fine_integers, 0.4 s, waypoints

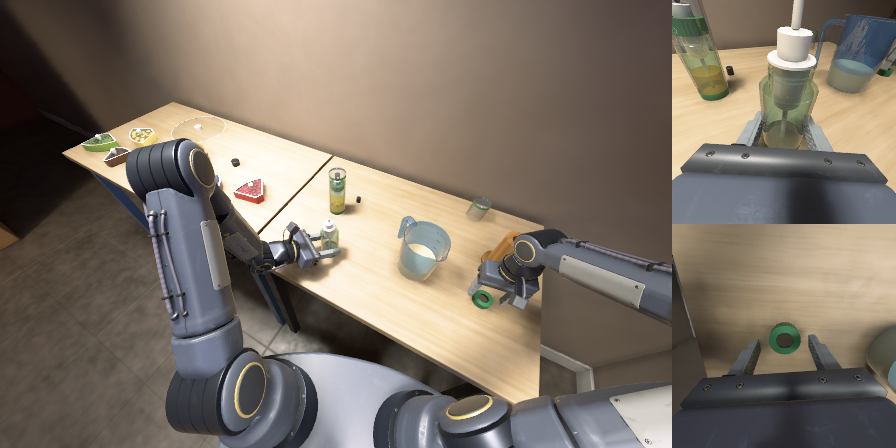R 392 -328 36, -1 0 -100, 17 99 0, 69. L 478 113 38, 59 -73 -34, -78 -63 0, 55. Camera 48 14 661, 63 12 -77, 19 -98 0
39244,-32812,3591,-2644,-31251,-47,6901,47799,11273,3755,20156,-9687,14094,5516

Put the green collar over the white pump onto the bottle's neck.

39261,-32793,1591,-2688,-31278,-45,3528,47827,11276,3757,20220,-9616,14076,4300
